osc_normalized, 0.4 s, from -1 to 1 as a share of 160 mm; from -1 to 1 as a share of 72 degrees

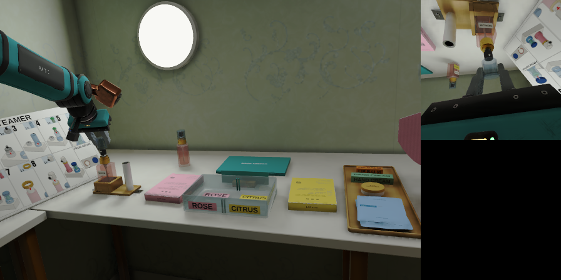R 602 -481 931, 47 -42 -78, 67 74 0, 30. Camera -427 -98 1168, 75 -61 -25, -64 -76 -9

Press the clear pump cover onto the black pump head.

[0.003, -0.001, -0.144, 0.000, 0.000, 0.000, 0.64]
